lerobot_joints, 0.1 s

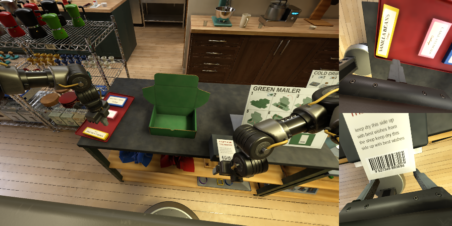R joints 83 28 -123 137 -71 -37 16, 331 -224 27, 13 0 -99, 1 -100 0, 93. L joints 93 48 -116 97 -67 0 38, 509 384 73, 0 0 -100, 99 -17 0, 0. Torso joints 762. Base. Camera 127 8 654, 64 6 -77, 10 -100 0
{"right_j1.pos": 83.2, "right_j2.pos": 28.3, "right_j3.pos": -122.7, "right_j4.pos": 137.3, "right_j5.pos": -70.5, "right_j6.pos": -37.3, "right_j7.pos": 15.8, "right_grip.pos": 84, "left_j1.pos": 93.4, "left_j2.pos": 47.8, "left_j3.pos": -115.6, "left_j4.pos": 96.5, "left_j5.pos": -67.0, "left_j6.pos": -0.2, "left_j7.pos": 38.4, "left_grip.pos": 0, "t1.pos": 762.4, "forward.pos": 0.0, "left.pos": 0.0, "turn_left.pos": 0.0}

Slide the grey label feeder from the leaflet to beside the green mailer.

{"right_j1.pos": 83.5, "right_j2.pos": 28.4, "right_j3.pos": -122.8, "right_j4.pos": 135.6, "right_j5.pos": -70.7, "right_j6.pos": -41.5, "right_j7.pos": 14.6, "right_grip.pos": 84, "left_j1.pos": 93.4, "left_j2.pos": 47.8, "left_j3.pos": -115.6, "left_j4.pos": 96.5, "left_j5.pos": -67.0, "left_j6.pos": -0.3, "left_j7.pos": 38.4, "left_grip.pos": 0, "t1.pos": 762.9, "forward.pos": 0.0, "left.pos": 0.0, "turn_left.pos": 0.0}
